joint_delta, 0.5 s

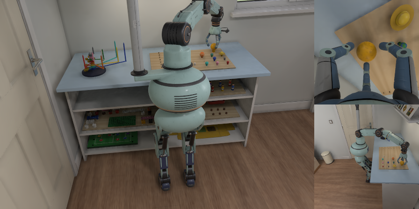R joints 36 69 40 5 66 -160, 547 -412 844, 0 1 -100, -53 85 0, 68, tips 0 -42 147, 36 21 147, -37 21 147. Torso joints 291. Base. Camera -1275 254 1536, 84 -9 -54, -14 -99 -5

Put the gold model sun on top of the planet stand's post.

R500503500500496500489t500506500i496497500m505498500
